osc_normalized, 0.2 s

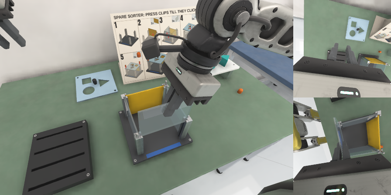R 296 -115 199, -4 30 -95, 99 10 -1, 4. L 520 222 297, 34 1 -94, 5 -100 1, 25. Base. Head -14 48. Camera 116 -19 460, 65 -16 -74, -24 -97 0

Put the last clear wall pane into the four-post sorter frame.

[-0.001, -0.001, -0.171, 0.000, 0.000, 0.000, 1.00, 0.000, 0.000, 0.000, 0.000, 0.000, 0.000, 0.54, 0.000, 0.000, 0.000, 0.000, 0.000]
